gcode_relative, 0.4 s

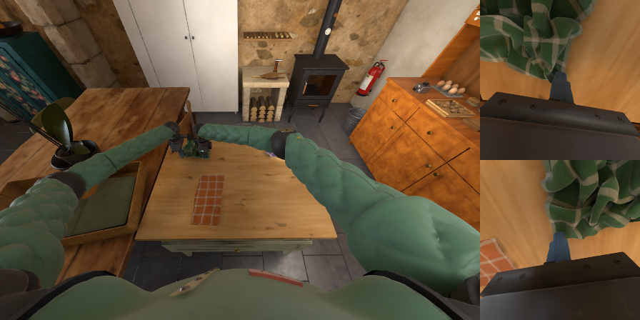R 843 218 802, 0 0 -100, 100 -1 0, 0. L 852 381 807, 0 0 -100, -100 0 0, 0. Base. Head 0 50. Camera 145 6 1608, 64 0 -77, 0 -100 0

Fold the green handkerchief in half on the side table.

T1 G91 G1 X0.3 Y0.6 Z-6.6
T2 G91 G1 X0.1 Y0.3 Z-6.5
